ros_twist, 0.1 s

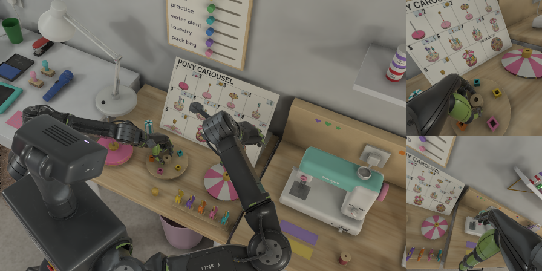R 484 -129 360, 0 0 -100, 100 0 0, 96, tips 15 -12 123, 21 106 124, 4 106 125, -13 107 122, -28 104 102. L 478 192 -4, 4 -36 -93, -99 -13 1, 15, tips 15 -26 124, 16 -68 125, 7 -44 67, -10 -40 59, -21 -40 53. Base. Camera -104 -564 1329, 45 43 -78, 72 -69 3

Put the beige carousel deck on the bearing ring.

right_twist: {linear: {x: 0.000, y: 0.000, z: 0.000}, angular: {x: 0.00, y: 0.00, z: 0.00}}
right_gripper: {position: 0.096}
right_thumb: {thumb_x: 0.000, thumb_y: 0.000, thumb_z: 0.000}
right_index: {index_x: 0.000, index_y: 0.000, index_z: 0.000}
right_middle: {middle_x: 0.000, middle_y: 0.000, middle_z: 0.000}
right_ring: {ring_x: 0.000, ring_y: 0.000, ring_z: 0.000}
right_little: {little_x: 0.000, little_y: 0.000, little_z: 0.000}
left_twist: {linear: {x: -0.038, y: 0.066, z: 0.172}, angular: {x: 0.02, y: -0.05, z: -0.04}}
left_gripper: {position: 0.001}
left_thumb: {thumb_x: 0.000, thumb_y: 0.000, thumb_z: 0.000}
left_index: {index_x: 0.000, index_y: 0.000, index_z: 0.000}
left_middle: {middle_x: 0.000, middle_y: 0.000, middle_z: -0.016}
left_ring: {ring_x: 0.001, ring_y: -0.005, ring_z: -0.010}
left_little: {little_x: -0.002, little_y: -0.005, little_z: -0.011}
cmd_vel: {linear: {x: 0.000, y: 0.000}, angular: {z: 0.00}}
